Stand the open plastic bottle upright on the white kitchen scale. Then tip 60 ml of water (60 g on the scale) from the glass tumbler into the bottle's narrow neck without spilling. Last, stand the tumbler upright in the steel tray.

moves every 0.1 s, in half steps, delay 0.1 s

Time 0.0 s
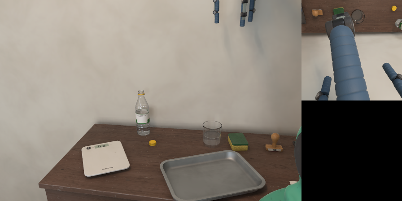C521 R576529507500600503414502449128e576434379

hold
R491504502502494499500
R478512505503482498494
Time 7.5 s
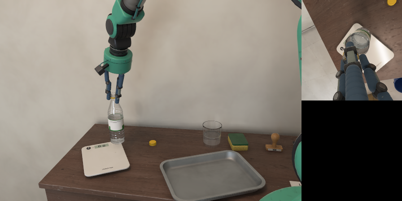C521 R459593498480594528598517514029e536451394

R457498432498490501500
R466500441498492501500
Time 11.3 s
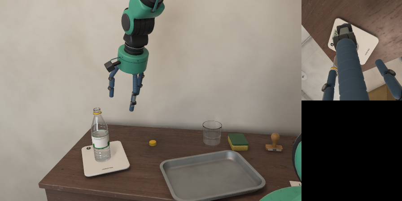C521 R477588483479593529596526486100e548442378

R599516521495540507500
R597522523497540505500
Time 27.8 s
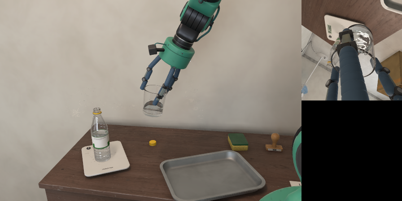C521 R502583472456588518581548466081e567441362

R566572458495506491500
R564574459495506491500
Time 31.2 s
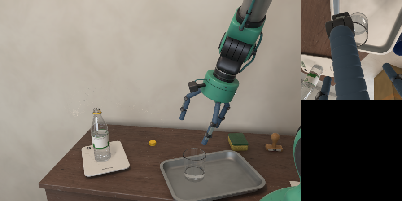C521 R536606450470594517582534455128e573441354

hold
hold
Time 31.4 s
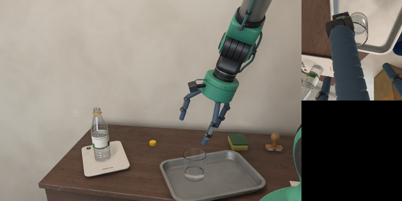C521 R536606450470594517582534455128e573441354

hold
hold
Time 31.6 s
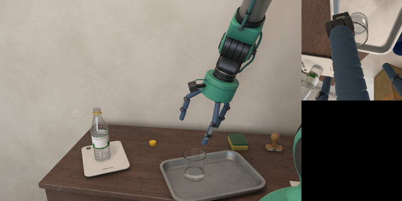C521 R536606450470594517582534455128e573441355

hold
hold
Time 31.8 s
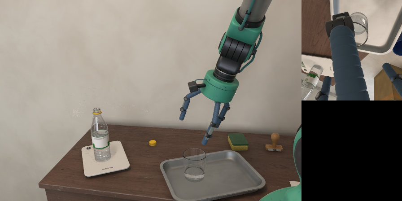C521 R536606450470594517582534455128e573441355

hold
hold
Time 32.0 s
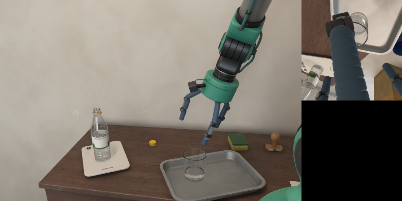C521 R536606450470594517582534455128e573441355

hold
hold
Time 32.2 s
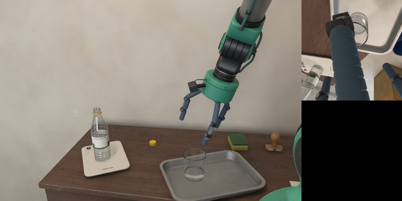C521 R536606450470594517582534455128e573441355

hold
hold
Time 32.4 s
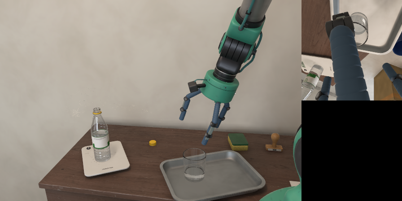C521 R536606450470594517582534455128e573441355

hold
hold
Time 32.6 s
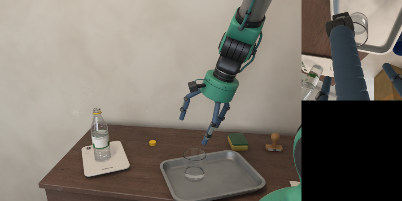C521 R536606450470594517582534455128e573441355

done
